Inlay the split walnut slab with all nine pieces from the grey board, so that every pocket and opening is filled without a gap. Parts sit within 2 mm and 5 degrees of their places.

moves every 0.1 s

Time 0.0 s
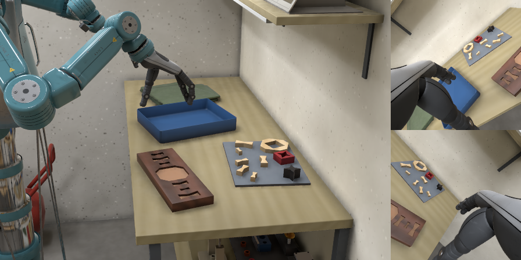C522 R481610561500600500597500526096t515488623i521606624m504606625e412593506 L435616665500600500403500474096t515512623i521394624m504394625e384578726

hold
B501501497
B504503487
B509506475
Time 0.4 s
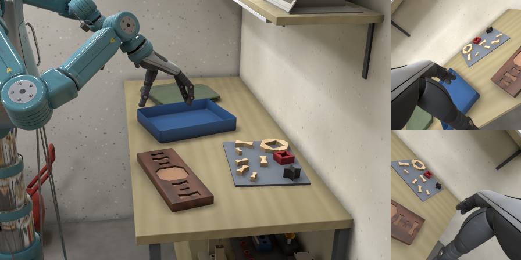C522 R480610558500600500597500523096t515488623i521606624m504606625e411593506 L437616663500600500403500477096t515512623i521394624m504394625e386578726

B513508463
B517511452
B520513442
B523514435
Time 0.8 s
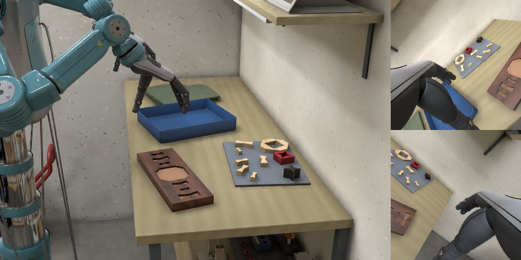C522 R477610545500600500600500508096t515488623i521606624m504606625e402593504 L451616656500600500400500492096t515512623i521394624m504394625e408578726

B525515430
B526515427
B526515425
B526516426
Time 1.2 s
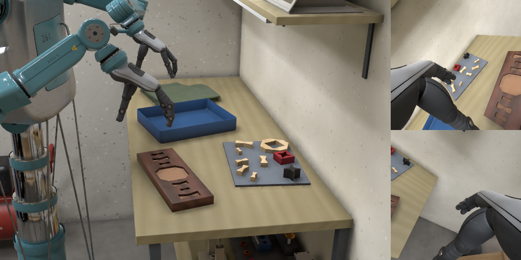C522 R469610526500600500599500485096t515488623i521606624m504606625e386593504 L468616640500600500401500515096t515512623i521394624m504394625e442578718

B525515430
B523514435
B520512442
B517511451
